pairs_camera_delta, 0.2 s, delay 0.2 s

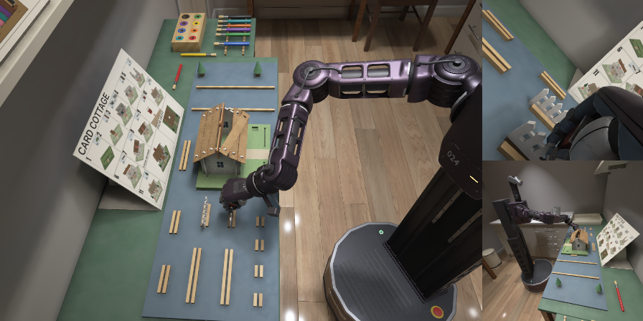R -26 126 926, -12 52 84, -99 -9 -8, 0, tips 13 32 104, 19 44 105, 6 44 105, -8 34 49, -18 33 44. Base. Camera 877, -5 -60 -80

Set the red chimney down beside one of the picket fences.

position x=-3 y=+4 z=+2 rotation rx=+1.1 ry=+2.7 rz=-4.7 thumb thumb_x=+1 thumb_y=+10 thumb_z=-4 index index_x=-1 index_y=-6 index_z=-2 middle middle_x=-1 middle_y=-5 middle_z=-2 ring ring_x=+0 ring_y=+0 ring_z=+0 little little_x=+0 little_y=+1 little_z=-1 | base forward=+0 left=+0 turn_left=+0.0
